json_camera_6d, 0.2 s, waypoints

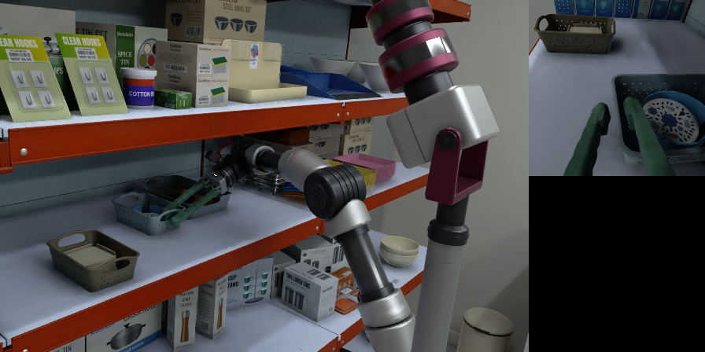R -224 97 1224, -69 57 -46, -72 -47 51, 18. Camera 1691, 8 -96 -26
{"arm": {"position": [-0.224, 0.097, 1.224], "rotation": [-0.073, -0.679, -0.731, -0.724, -0.468, 0.506], "gripper": 0.018}}

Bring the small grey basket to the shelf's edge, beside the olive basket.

{"arm": {"position": [-0.223, 0.097, 1.224], "rotation": [-0.073, -0.679, -0.731, -0.724, -0.467, 0.507], "gripper": 0.000}}
